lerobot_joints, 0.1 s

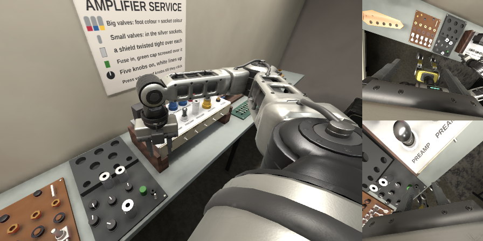R joints 82 65 -83 128 88 -92 100, 342 -236 148, -1 -1 -100, -60 -80 1, 46. L joints 165 9 -144 56 162 -115 26, 374 155 578, 0 0 -100, 0 -100 0, 110. Torso joints 485. Base. Head -48 38. Camera 98 -64 497, 53 -59 -61, -74 -67 0
{"right_j1.pos": 82.4, "right_j2.pos": 64.6, "right_j3.pos": -83.2, "right_j4.pos": 127.9, "right_j5.pos": 87.6, "right_j6.pos": -92.4, "right_j7.pos": 100.0, "right_grip.pos": 42, "left_j1.pos": 164.8, "left_j2.pos": 9.1, "left_j3.pos": -144.3, "left_j4.pos": 56.0, "left_j5.pos": 162.2, "left_j6.pos": -115.4, "left_j7.pos": 25.6, "left_grip.pos": 100, "t1.pos": 484.9, "forward.pos": 0.0, "left.pos": 0.0, "turn_left.pos": 0.0, "pan.pos": -47.9, "tilt.pos": 37.9}

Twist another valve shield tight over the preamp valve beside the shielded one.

{"right_j1.pos": 80.9, "right_j2.pos": 57.8, "right_j3.pos": -84.4, "right_j4.pos": 129.0, "right_j5.pos": 84.8, "right_j6.pos": -91.4, "right_j7.pos": 98.8, "right_grip.pos": 42, "left_j1.pos": 164.9, "left_j2.pos": 9.3, "left_j3.pos": -144.4, "left_j4.pos": 56.5, "left_j5.pos": 162.2, "left_j6.pos": -115.0, "left_j7.pos": 25.7, "left_grip.pos": 100, "t1.pos": 485.9, "forward.pos": -0.1, "left.pos": 0.0, "turn_left.pos": 0.0, "pan.pos": -47.9, "tilt.pos": 37.9}
